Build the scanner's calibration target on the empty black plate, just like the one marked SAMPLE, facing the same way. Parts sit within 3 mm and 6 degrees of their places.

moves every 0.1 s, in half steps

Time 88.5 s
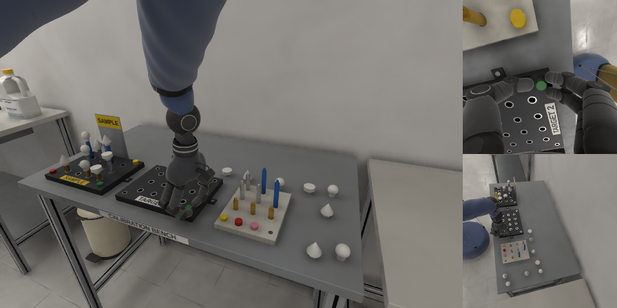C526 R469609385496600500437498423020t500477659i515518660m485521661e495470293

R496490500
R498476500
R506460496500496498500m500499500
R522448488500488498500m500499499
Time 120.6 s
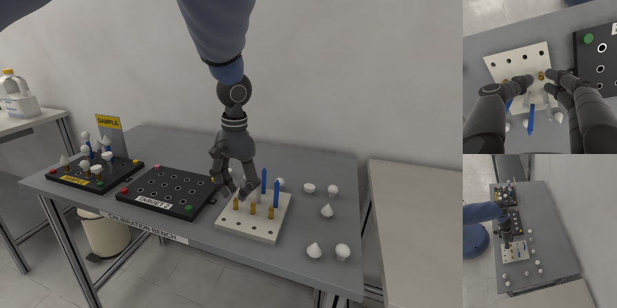C526 R500594385500600500423500563019t500477676i515518678m485519678e494470284

Rt500502500i500501500m500501500
hold
hold
R496508500
R494526498
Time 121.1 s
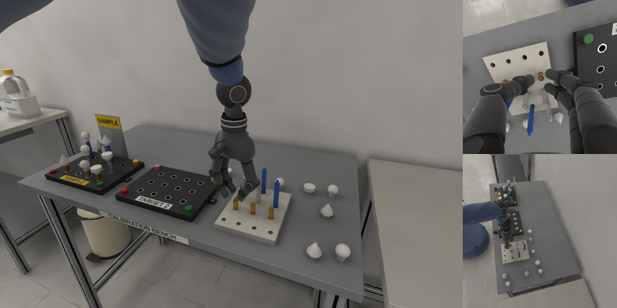C526 R500595385500600500423500563018t500479677i515519678m485519678e495470284

R496534498
R498534498t500501500i500499500m500499500
R496524500t500505500i500496500m500496500
R496512500
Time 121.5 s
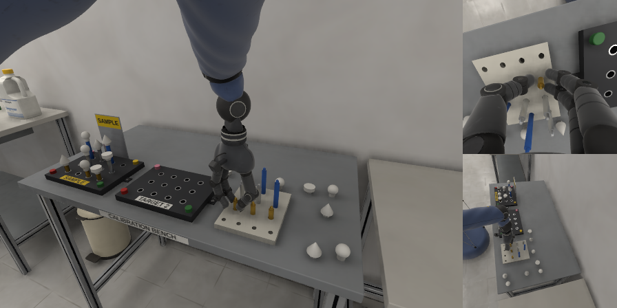C526 R499603385499600499423500563016t500480677i515518678m485518678e496473286

R498504498t500505500i500496500m500496500
R498500498t500505500i500496500m500496500
Rt500505500i500496500m500499500
Rt500499500i500496500m500501500
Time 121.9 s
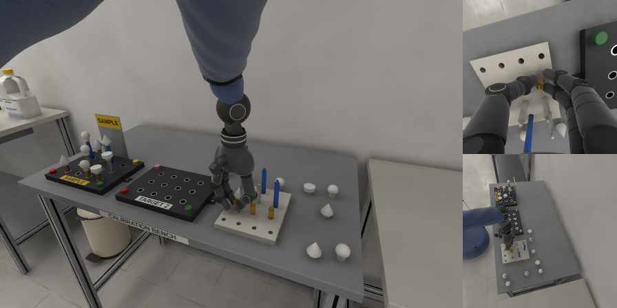C526 R499604385500600499423500563006t500486677i515513678m485516678e496474286

Rt500499500i500496501
Ri500496500
Rt500501500i500500499m500499500
Rt500505499i500498499m500496499
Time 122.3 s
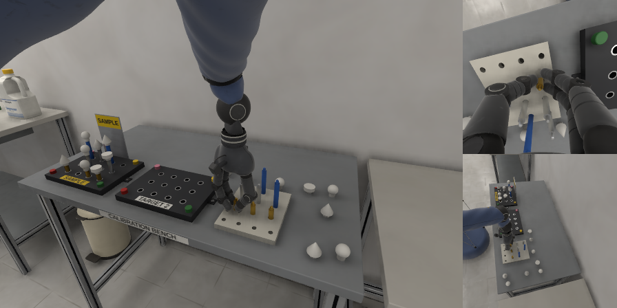C526 R499604385500600499423500563006t500485677i515509678m485517678e496474286

Rt500508497i500497498m500494498
R496486498t500508496i500495498m500493497
R496470500t500506497m500492497
R488452502502494500500
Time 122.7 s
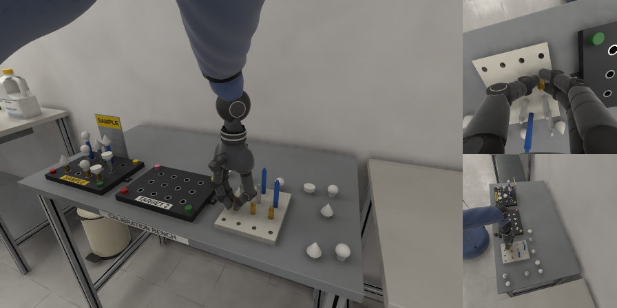C526 R499601385500600500423500563000t500489675i515506676m485516678e496473285

R476438504502484500500
R456446507500474502500
R436462513500470502500
R424476515500468502500
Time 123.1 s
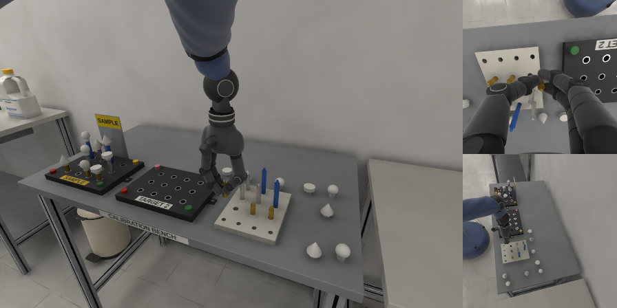C526 R491591387499600501413499549000t500489675i515505676m485516678e493467284

R420486515502466504500
R420494515502466504500
R420502515502468504500e502498524
R424510515504468504500
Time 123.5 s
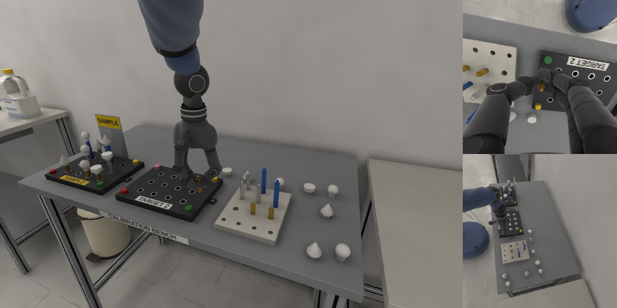C526 R473590391497600501403497525000t500489675i515505676m485516678e491462290

R432520513504470504500
R452526507502478504500
R476526504502488502500
R492518500502494502500
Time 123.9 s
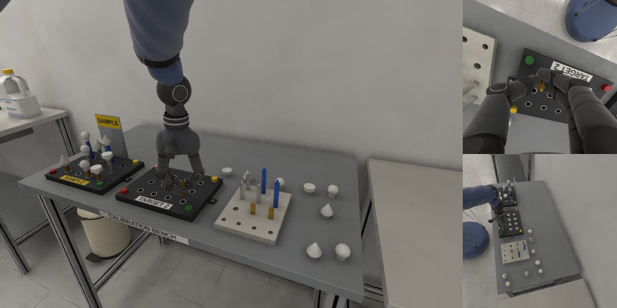C526 R463595393495600501401495509000t500489675i515505676m485516678e492462296

R496510498
hold
R498500500
R498498500
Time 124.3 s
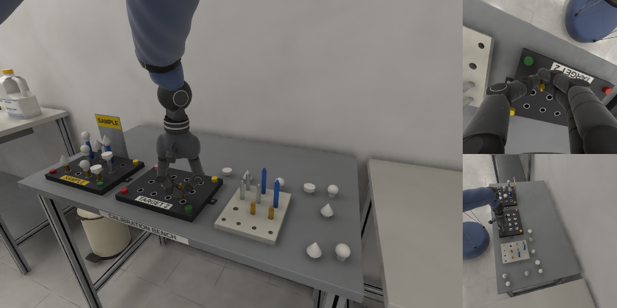C526 R463597393495600502400494508000t500489675i515505676m485516678e492463296

hold
hold
R496500498t500504499m500491497
R496506498
R498508498502500498500
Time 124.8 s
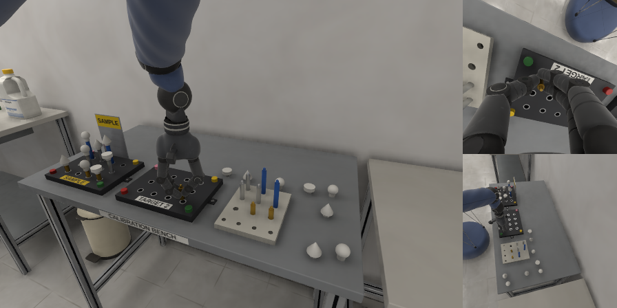C526 R463598393495600502400494508000t500488676i515505676m485516678e492464297

R498506498
R498506498
R496506500
R496504500
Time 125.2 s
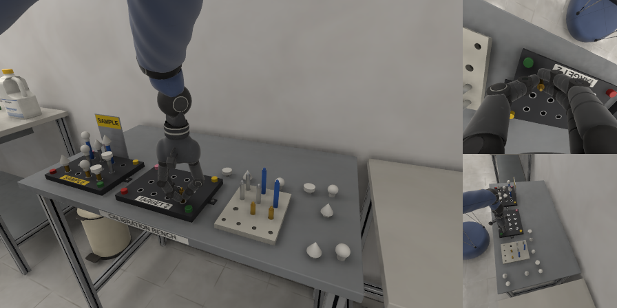C526 R463600393495600503400495508000t500488676i515505676m485516678e493465297

R498504500
R498506498
R498506498
R496506500
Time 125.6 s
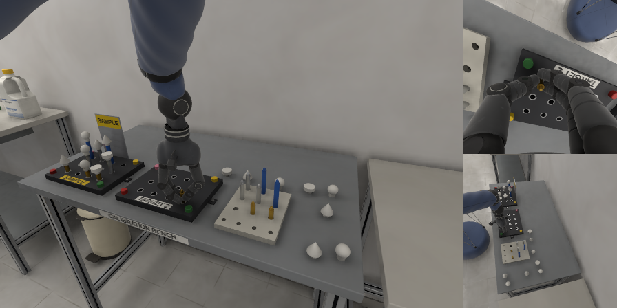C526 R463602393495600503400495508000t500488676i515505676m485516678e493465297

R496506500
R498506500
hold
hold
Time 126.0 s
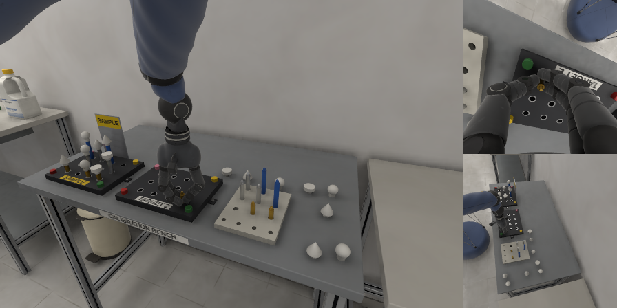C526 R463604393495600503400495508000t500488676i515505676m485516678e494466298

hold
Rt500504499m500493498
Rt500501499m500498499
Rt500499500i500501500m500501500
Rt500498500i500503500m500502500
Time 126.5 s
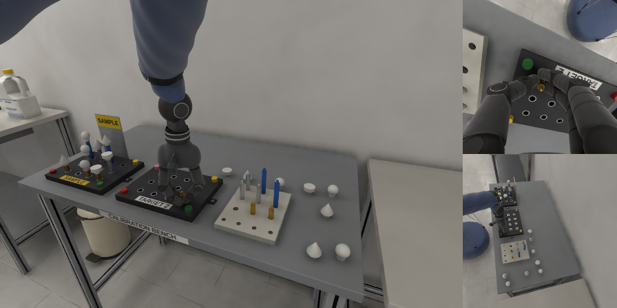C526 R463604393495600503400495508001t500487676i515505676m485517678e494466298

Rt500496500i500504500m500503500
Rt500495500i500505500m500504500
Rt500494500i500510501m500505499
R496496498t500495500i500510502m500501500
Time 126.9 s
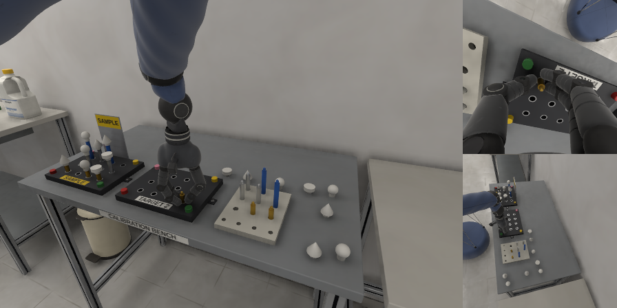C526 R463604393495600503400495508012t500482676i515511676m485521678e494466298

Rm500498500
Ri500504501
R498494500i500502501
R498480500
